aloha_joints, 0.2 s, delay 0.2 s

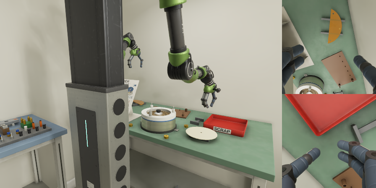R joints 1 13 78 -21 -55 -146, 610 -267 100, 0 0 -100, -88 48 0, 30, tips 0 -24 146, 12 23 147, -12 23 147. L joints 20 26 102 27 -96 146, 614 358 351, 0 0 -100, 91 -42 0, 88, tips 0 53 145, 12 -52 146, -12 -52 147. Torso joints 826. Base. Camera -553 -541 409, 79 57 -20, 59 -81 -1
[0.346, 0.454, 1.777, 0.473, -1.678, 2.554, 0.70, 0.000, 0.053, 0.145, 0.012, -0.052, 0.146, -0.012, -0.052, 0.147, 0.025, 0.223, 1.355, -0.370, -0.967, -2.549, 0.24, 0.000, -0.024, 0.146, 0.012, 0.023, 0.147, -0.012, 0.023, 0.147, 0.826, 0.000, 0.000, 0.000]

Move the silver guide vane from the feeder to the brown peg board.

[0.346, 0.449, 1.787, 0.469, -1.677, 2.550, 0.70, 0.000, 0.053, 0.145, 0.012, -0.052, 0.146, -0.012, -0.052, 0.147, 0.025, 0.220, 1.361, -0.370, -0.969, -2.549, 0.24, 0.000, -0.024, 0.146, 0.012, 0.024, 0.147, -0.012, 0.023, 0.147, 0.826, -0.072, -0.004, -0.005]
